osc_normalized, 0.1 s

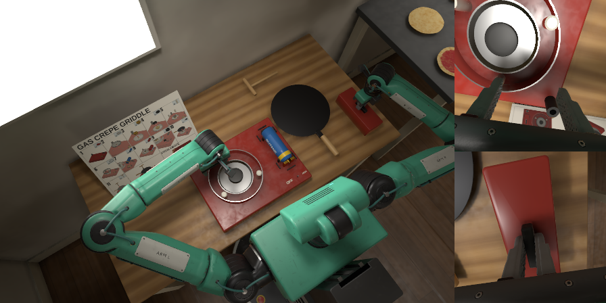R 365 -543 89, -1 -1 -100, 0 -100 1, 13. L 428 118 191, 0 0 -100, -1 100 0, 72. Base. Camera 74 235 1280, 33 -16 -93, -52 -85 -4

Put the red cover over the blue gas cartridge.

[0.014, 0.139, 0.072, 0.000, 0.000, 0.000, 1.00, 0.000, 0.000, 0.000, 0.000, 0.000, 0.000, -0.31, 0.000, 0.000, 0.000]
